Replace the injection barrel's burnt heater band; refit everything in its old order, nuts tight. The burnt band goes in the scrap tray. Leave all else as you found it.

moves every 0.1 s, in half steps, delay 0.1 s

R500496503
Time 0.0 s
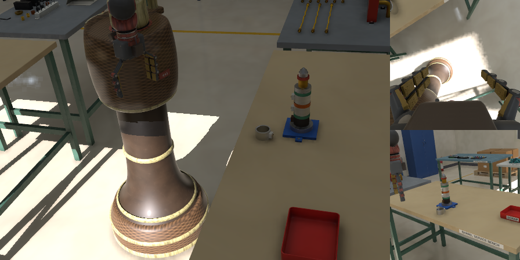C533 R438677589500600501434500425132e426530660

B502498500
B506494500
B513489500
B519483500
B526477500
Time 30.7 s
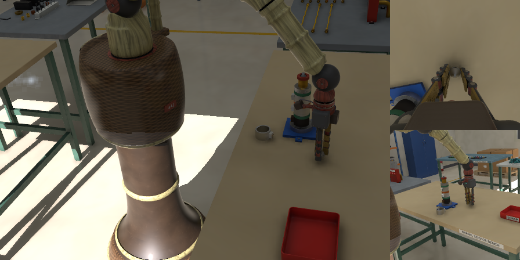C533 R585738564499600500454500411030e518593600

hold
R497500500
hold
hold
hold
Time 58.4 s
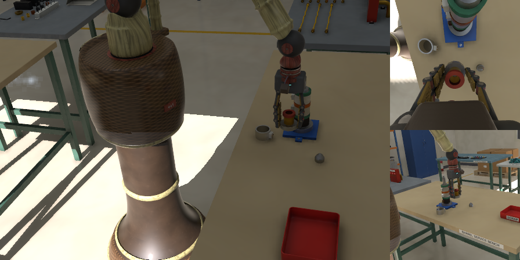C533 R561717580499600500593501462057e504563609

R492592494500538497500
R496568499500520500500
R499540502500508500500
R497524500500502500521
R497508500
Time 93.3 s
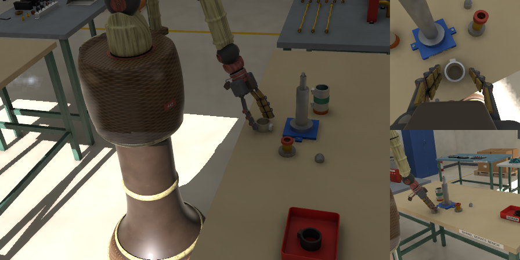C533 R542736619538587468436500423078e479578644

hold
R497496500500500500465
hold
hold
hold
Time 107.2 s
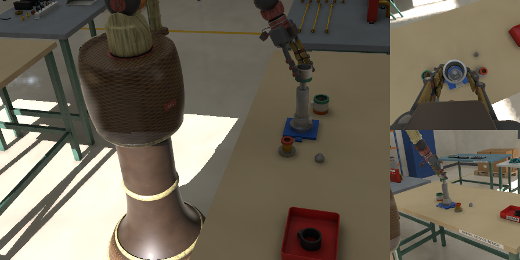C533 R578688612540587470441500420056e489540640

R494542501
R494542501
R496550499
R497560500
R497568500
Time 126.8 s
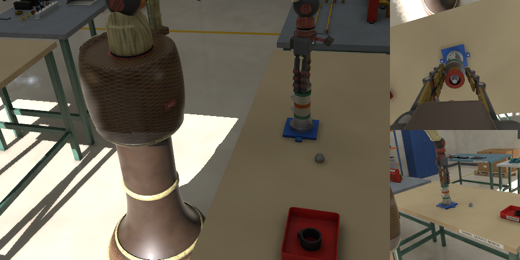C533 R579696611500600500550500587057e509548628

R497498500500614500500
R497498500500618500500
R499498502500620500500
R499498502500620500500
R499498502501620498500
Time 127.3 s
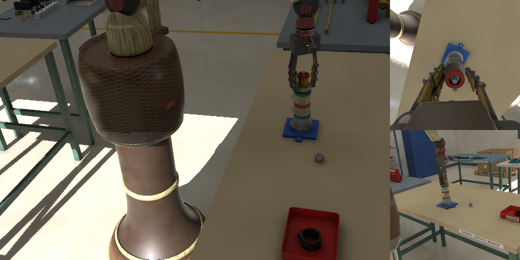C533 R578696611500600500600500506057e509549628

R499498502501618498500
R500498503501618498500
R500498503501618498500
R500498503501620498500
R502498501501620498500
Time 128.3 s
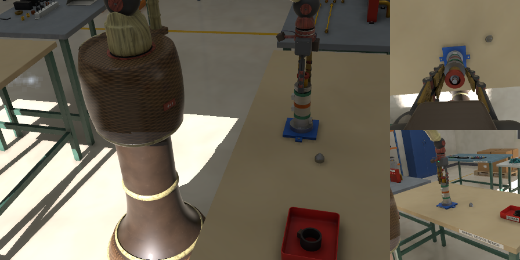C533 R578696612499600500457500410057e509549628

R503498500500620497500
R503498500498618499500
R503498500498618499500
R501498498498620499500
R501498498498620499500
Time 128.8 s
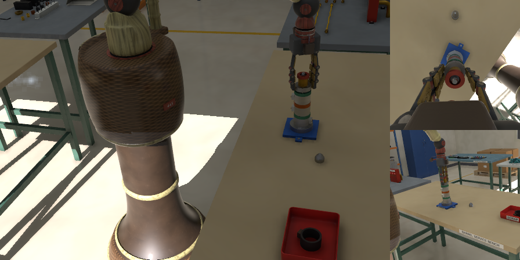C533 R578696612499600500400499491057e509550628

R501498498498620499500
R500498497498618499500
R500498497500618497500
R500498497500620497500
R498498499500620497500
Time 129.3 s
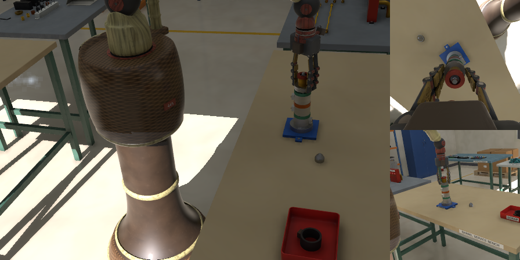C533 R579696612499600500442499582057e509550628

R498498499498612499510
R498498499498574499509
R498498499498526499500
R498498499498462499500
R498498499498412499500
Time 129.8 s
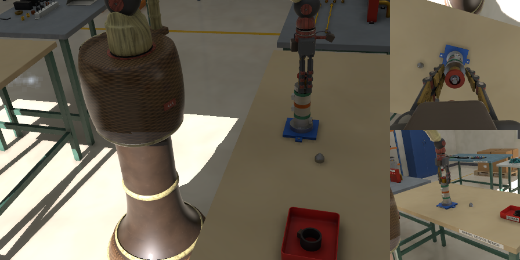C533 R579697612499600500500500600057e509550628

R498498499498384499500
R498498499498378499500
R496498499500378500500
R494494501500380500500
R494494501500380500500
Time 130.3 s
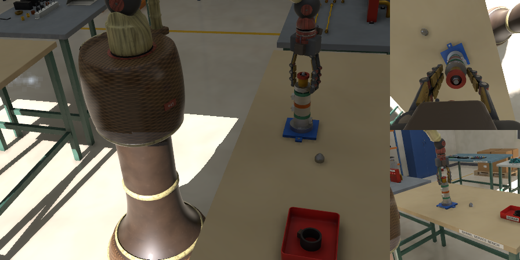C533 R579697611500600500416500555066e509550629

R494494501500380500500
R496498499500380500500
R498496499500382500500
R497496500500382500500
R496496499500380500500
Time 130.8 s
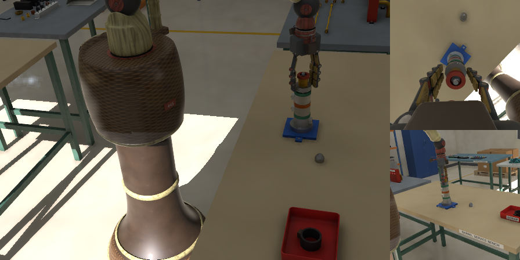C533 R579697612500600500411500455066e508550629

R494498501500380500500
R496496499500380500500
R497496500500382500500
R497496500500382500500
R497498500500380500500
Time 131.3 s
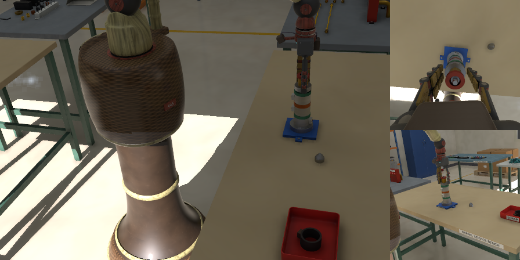C533 R579696612500600500494500400066e508550629

R497496500498380499500
R496496499498380499500
R496494499500382500500
R497496500500382500500
R498496499500380500500
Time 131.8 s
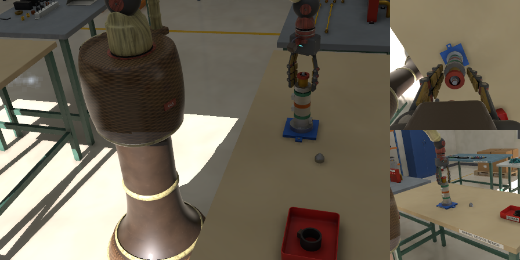C533 R579696612500600500584500445066e508550629

R497496500500380500500
R497496500500380500500
R497496500498382499500
R496496499498380499480
R496496499500380500500
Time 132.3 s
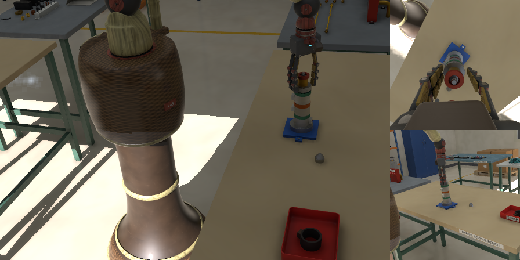C533 R579697612500600500589500545066e508550629

R496496499500388500500
R497496500500428500500
R497496500500470500500
hold
hold
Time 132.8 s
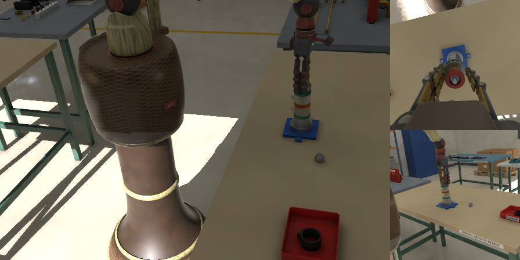C533 R579697611500600500544500590058e508550629

hold
hold
R497496500500548500500
R497496500501594498500
R499496502501618498500
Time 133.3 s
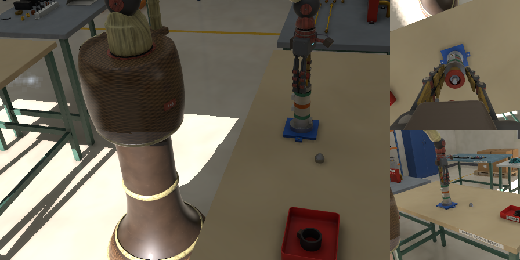C533 R579697611499600500561500579058e508550629

R500496500500620500500
R500496500500620500500
R500496500500620500500
R500496500500620500500
R500496500500620500500
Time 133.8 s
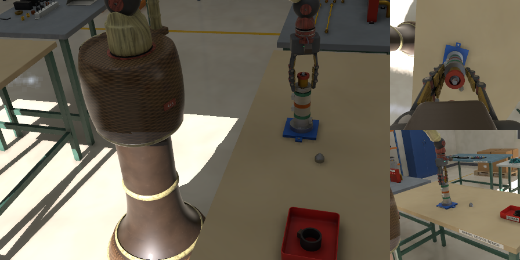C533 R578697612499600500599501487057e508550629

R500496500501620498500
R500496500501620498500
R500496500501620498500
R500496500500620497500
R500496500500620497500
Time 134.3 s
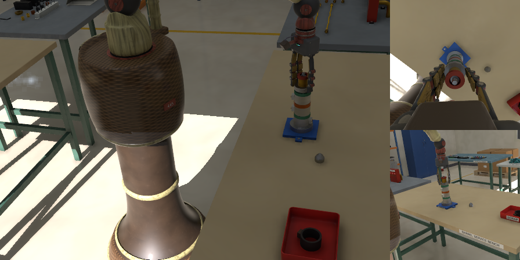C533 R578697611499600500539500408057e508551629

R500496500501620498500
R500496500500620500500
R500496500500620500500
R500496500500620497500
R500496500500620497500
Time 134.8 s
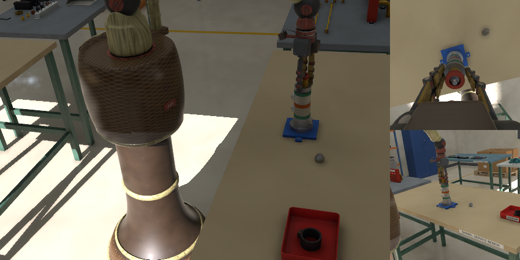C533 R578697611499600501440500420057e508551628

R500496500498620499500
R500496500498622499500
R502496501498622499500
R502496501501620498500
R500496500501620498500
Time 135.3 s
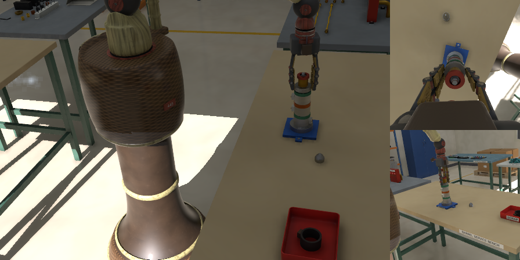C533 R578697611499600500401499512057e508551629

R500496500501620498500
R500496500498620499500
R500496500498620499500
R500496500500620497500
R500496500500612497510
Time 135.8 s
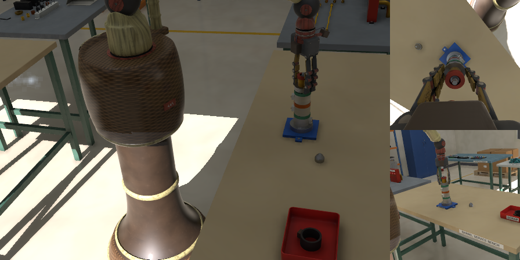C533 R578697612499600500460500592057e508551629

R500496500500576497509
R500496500498526499500
R500496500498462499500
R500496500498412499500
R496496499500386500500
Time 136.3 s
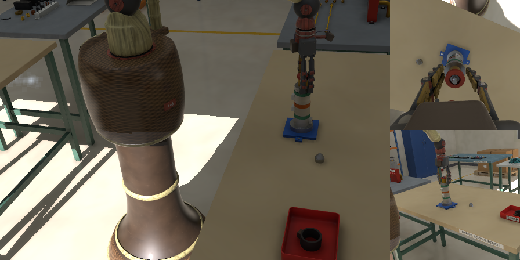C533 R579697612500600500484500599066e507551629

R496496499500380500500
R496496499500380500500
R496496499500380500500
R497496500500382500500
R497496500500382500500
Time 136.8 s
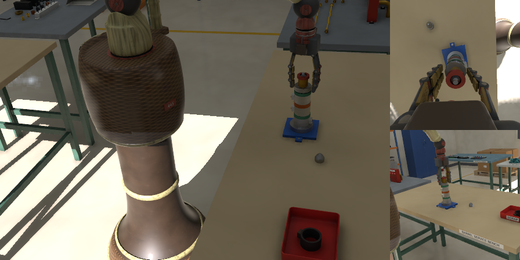C533 R579697612500600500407500536066e507551629

R497496500500380500500
R496496499500380500500
R496496499500380500500
R496496499500382500500
R497496500500382500500
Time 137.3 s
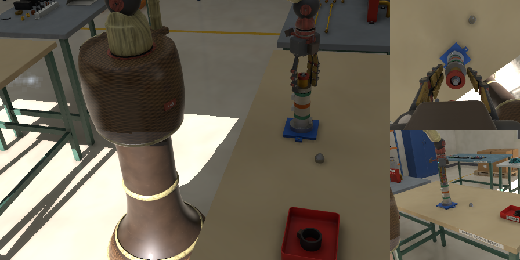C533 R579697612500600500422500437066e507551629

R497496500500380500500
R497498500500380500500
R496498499498380499500
R496496499498380499500
R496496499500380500500
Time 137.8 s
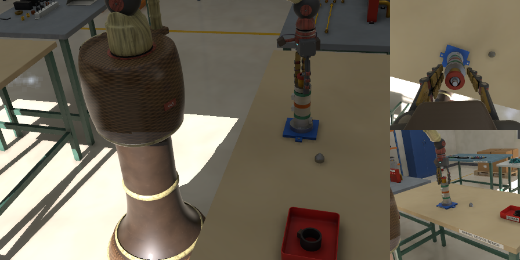C533 R579697611500600500516500401066e507551629

R497496500500382500500
R497496500500382500500
R497496500498380499500
R497496500498380499500
R497496500500380500500
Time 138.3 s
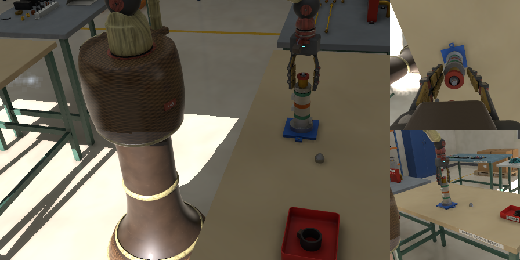C533 R579697612500600500593500464066e507551629

R497494500500382500500
R496496499500382500500
R496496499500380500480
R497496500500380500500
R497496500498388499500
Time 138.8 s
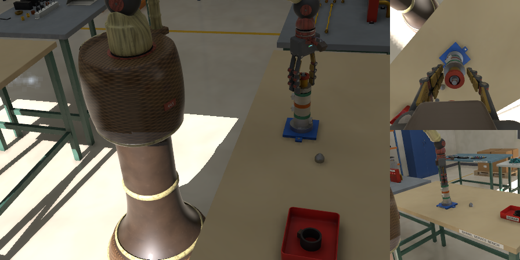C533 R579697612499600500578500563066e507551629

R497496500498428499500
R497496500500470500500
hold
hold
hold
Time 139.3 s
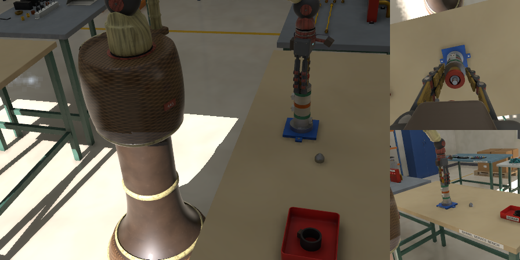C533 R579697611499600500544500590058e507551629

hold
R499496502501548498500
R499496502501594498500
R499496502501620498500
R499496502501620498500
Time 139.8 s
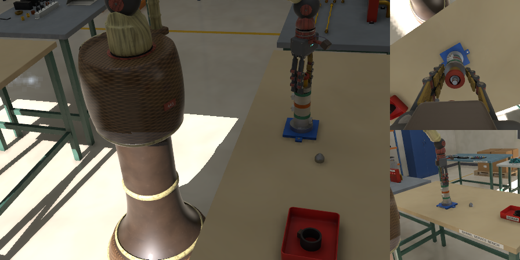C533 R578697611499600500576501565058e507551629

R499496502501622498500
R499496502500622497500
R499496502500622497500
R499496502501620498500
R500496500501620498500
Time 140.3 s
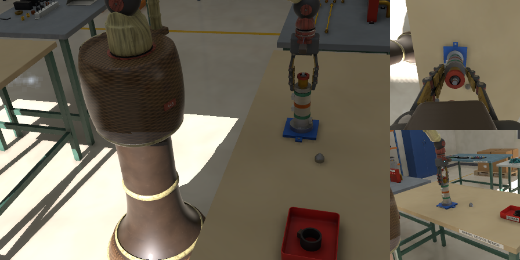C533 R578697611499600500595501467058e507552629

R502496501500622497500
R502496501500622497500
R502496501500622497500
R502496501500622497500
R502496501500622497500
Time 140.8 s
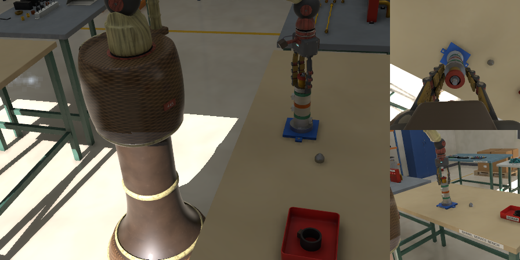C533 R578697611499600500519501402058e507552629

R502496501500622497500
R502496501498620499500
R500496500498620499500
R501496498498622499500
R501496498498622499500
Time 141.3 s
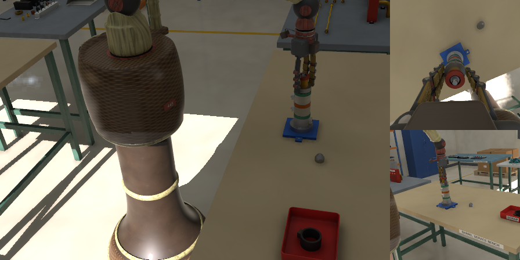C533 R578697612500600501425500434058e507552629

R501496498498622499500
R501496498498622499500
R501496498500622500500
R500496500501620498500
R500496500501620498500
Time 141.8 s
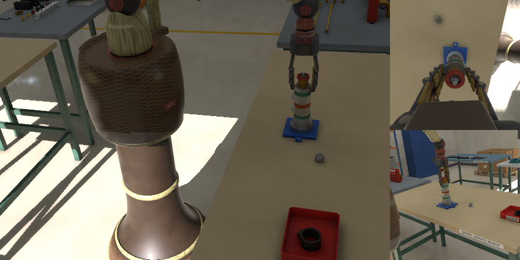C533 R578697612500600500405500532058e507552629

R500496500500622500500
R498496499500622500500
R498496499500622500500
R498496499500614497510
R498496499500576497509
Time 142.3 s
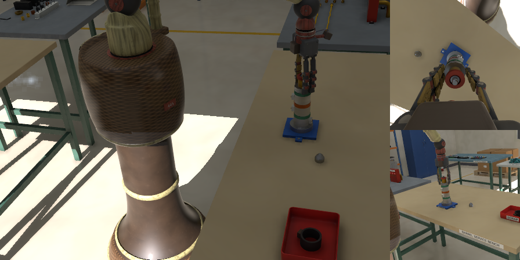C533 R579697612499600500480500598058e507552629

R498496499500528500500
R500496500500468500500
R500496500500422500500
R494496501500400500500
R493496499500394500500
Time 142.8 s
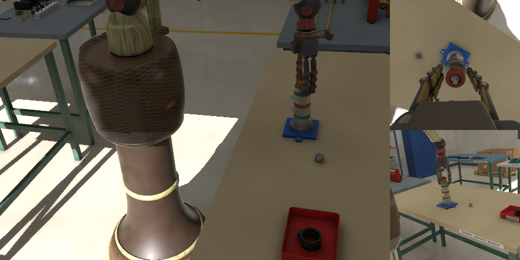C533 R579697611499600500468500595067e507552629

R494496501500394500500
R497496500500394500500
R497498500500394500500
R497498500500394500500
R496496499500394500500
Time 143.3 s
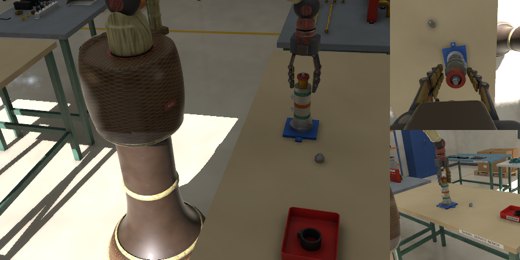C533 R579697612500600500405500531067e507552629

R496496499500394500500
R496496499500394500500
R497496500500394500500
R497496500500394500500
R497496500500394500480
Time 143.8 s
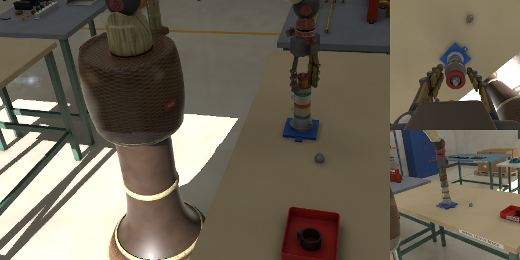C533 R579697612500600500418500442067e507552629

R496496499500394500500
R496496499500400500500
R496496499500432500500
R497496500500476500500
R499496502500538500500
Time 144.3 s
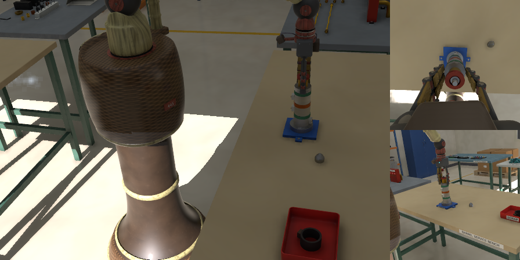C533 R579697611500600500481500402058e507552629

R499496502500584500500
R499498502501610498500
R499498502500616497500
R499498502500616497500
R499498502501614498500
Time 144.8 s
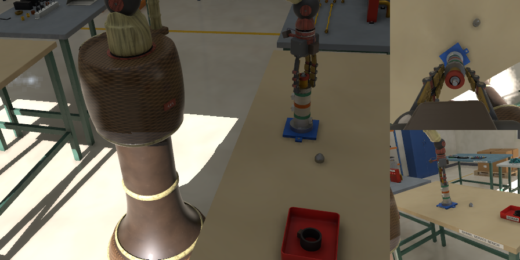C533 R578697611500600500418500443058e507552629

R500498500501614498500
R500496500501608498500
R500496500501572498500
R502496501501532498500
hold
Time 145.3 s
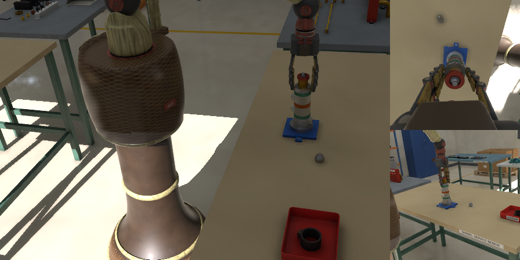C533 R578697611499600500402499518057e507552629

hold
R502496501498540499500
R502496501498574499500
R502496501501562498500
R500496500501528498500
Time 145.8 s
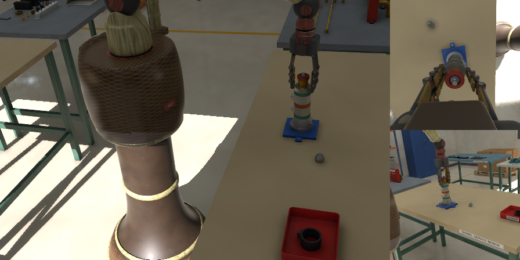C533 R578697612499600500412499547057e507552629

hold
hold
R498496496498542499500
R498496496498574499500
R497496495498564499500
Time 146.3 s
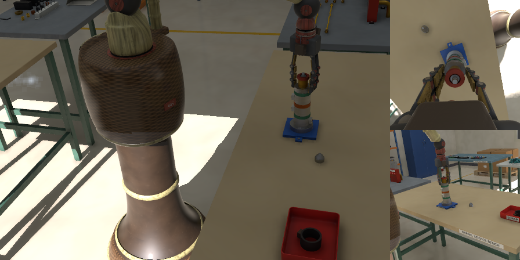C533 R579697612499600500423499564057e507552629

hold
hold
hold
R495496496500548500500
R495496496500580500500
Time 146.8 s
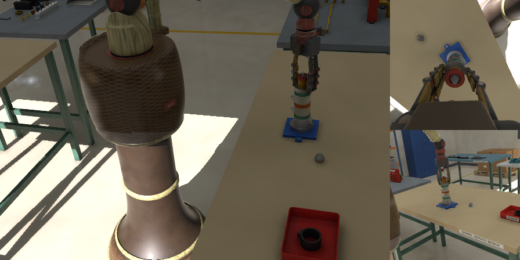C533 R579697612500600500436500577057e507552629

R497496498500568500500
R501496498498532499500
hold
hold
R497496498498504499521
